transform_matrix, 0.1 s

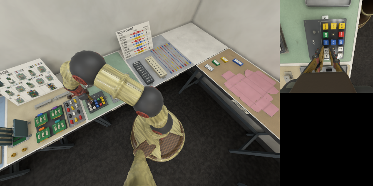R 560 296 71, 0 0 -100, -99 11 0, 19. Camera 28 156 885, 35 -28 -89, -62 -79 1
matrix: -0.114 -0.994 0.001 0.560 -0.994 0.114 -0.004 0.296 0.004 -0.001 -1.000 0.071; gripper: 0.019

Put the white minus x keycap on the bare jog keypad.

matrix: -0.112 -0.994 0.001 0.559 -0.994 0.112 -0.005 0.296 0.005 -0.001 -1.000 0.067; gripper: 0.014
